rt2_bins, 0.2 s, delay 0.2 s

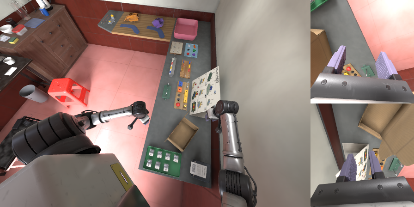R 602 -47 1097, 0 0 -100, -73 69 0, 30. L 280 260 1048, 0 0 -100, 0 100 0, 68. Base. Camera 201 45 1748, 29 31 -90, 74 -67 0

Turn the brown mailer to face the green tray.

0 128 129 124 128 128 139 173 121 116 125 127 127 116 71 128 128 128
